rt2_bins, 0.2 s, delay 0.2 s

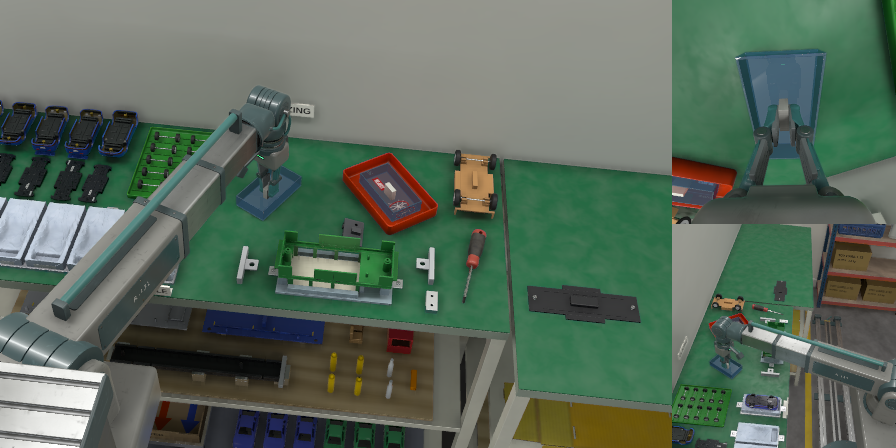R 703 -230 27, 0 0 -100, 51 86 0, 10. Base. Camera -562 -425 1337, 67 2 -74, 9 -99 5

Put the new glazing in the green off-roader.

0 124 125 149 128 127 116 235 128 128 128
